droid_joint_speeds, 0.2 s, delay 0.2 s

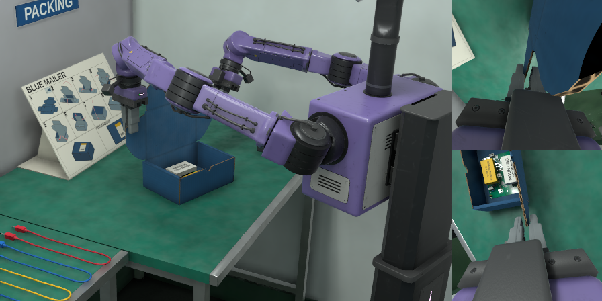R joints 90 18 98 50 -39 -97 -29, 649 -51 177, -2 50 -87, 100 1 -2, 14. L joints 113 28 59 52 -28 -107 -36, 645 277 200, -2 0 -100, -100 -2 2, 14. Torso joints 706. Base. Camera -782 1396 929, 63 -66 -40, -71 -70 4

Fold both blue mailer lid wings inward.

[0.07, 0.42, -0.19, 0.90, -0.50, 0.66, 0.88, 1.00, 0.20, 0.13, -0.21, 0.39, -0.01, 0.25, 0.75, 1.00, 0.005, 0.000, 0.000, 0.00]
